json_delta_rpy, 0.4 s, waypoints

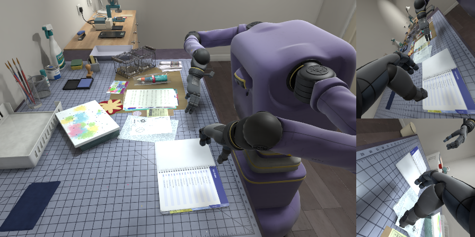R 475 49 108, 41 -3 -91, 3 100 -2, 83, tips 17 -11 104, 26 92 107, 7 92 107. L 458 426 206, 16 -9 -98, -42 89 -15, 52, tips 17 -6 106, 26 -74 107, 7 -74 107. Camera 600 853 646, -8 -79 -61, -100 9 2

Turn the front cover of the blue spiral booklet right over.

{"done": true}
